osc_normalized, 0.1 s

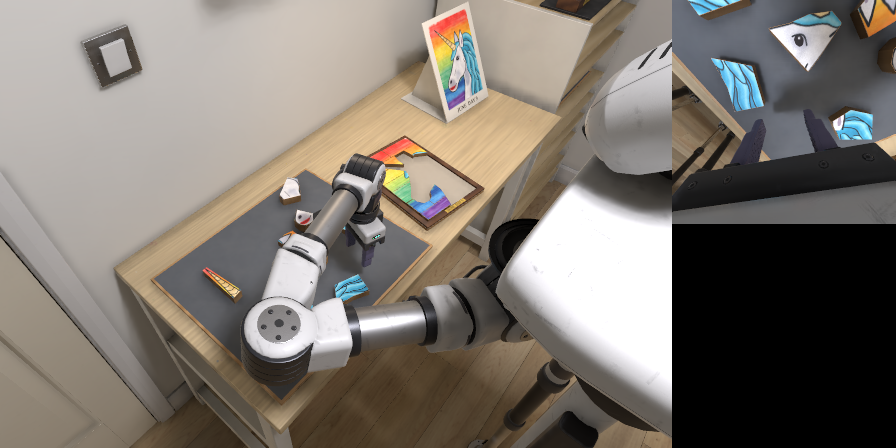R 569 -32 66, 1 0 -100, 95 -30 1, 54. Base. Camera 188 458 842, 45 -49 -74, -74 -67 0

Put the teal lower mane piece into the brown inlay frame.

[-0.044, 0.090, -0.020, 0.004, -0.003, -0.009, 0.02, 0.000, 0.000, 0.000]
